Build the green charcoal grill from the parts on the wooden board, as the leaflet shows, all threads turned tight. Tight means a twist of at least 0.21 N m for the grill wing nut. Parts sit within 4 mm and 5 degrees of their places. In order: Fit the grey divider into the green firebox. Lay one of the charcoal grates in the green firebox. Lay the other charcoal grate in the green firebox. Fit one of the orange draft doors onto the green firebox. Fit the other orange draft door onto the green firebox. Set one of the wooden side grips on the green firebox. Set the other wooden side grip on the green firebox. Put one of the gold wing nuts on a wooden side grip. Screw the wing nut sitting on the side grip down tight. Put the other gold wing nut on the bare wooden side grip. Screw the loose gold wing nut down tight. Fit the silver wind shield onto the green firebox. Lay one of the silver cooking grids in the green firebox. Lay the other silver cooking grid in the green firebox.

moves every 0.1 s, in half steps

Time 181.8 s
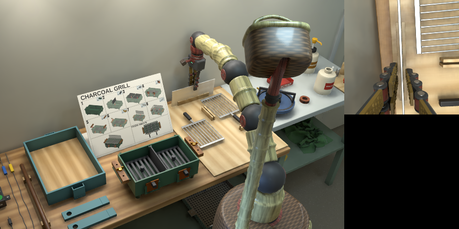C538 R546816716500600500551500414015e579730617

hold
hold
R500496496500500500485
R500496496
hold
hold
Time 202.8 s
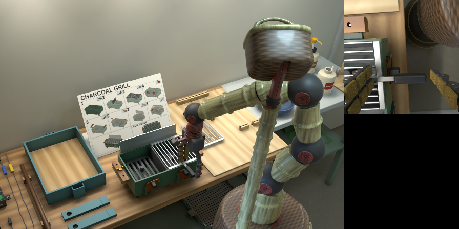C538 R537808558501600500550500413105e617683523

R504464504
R509444527502500502500
R519442553504500506500
R529458590511500515500
R536484616521500523500
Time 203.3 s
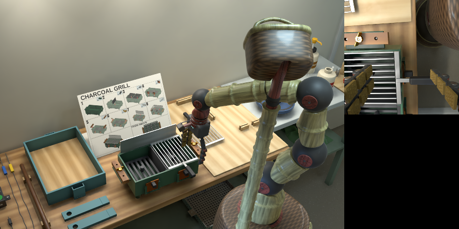C538 R540797571494600505549507413105e623683518

R539504630531500528500
R537510634537500526500
R535514634535500518500
R528516636530500510500
R520522635522500503500
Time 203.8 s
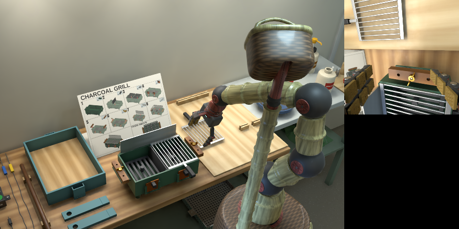C538 R547801604477593528546536419105e620685512

R512524635516502497500
R504528634508502492500
R497530632499500490500
R491532628489500487500
R487534623483500483500
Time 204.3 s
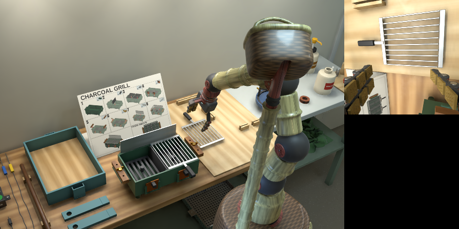C538 R546808636484595526549530418105e602685538

R484534615479500483500
R480536607475498483500
R480534599475498485500
R481536591477500487500
R484532575482500491500
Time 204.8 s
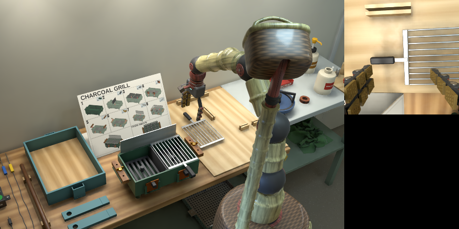C538 R541817663498600504552504415105e585696574

R487526557490500493500
R492518536496500498500
R497510516
R500506504502500500500
hold
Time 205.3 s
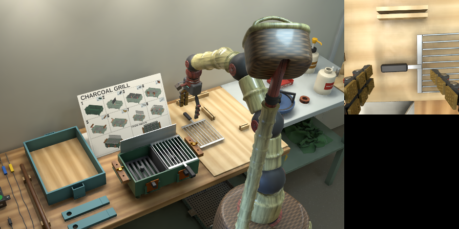C538 R540821669500600500552500415105e580703586

hold
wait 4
R500496496
hold
hold
R500496498
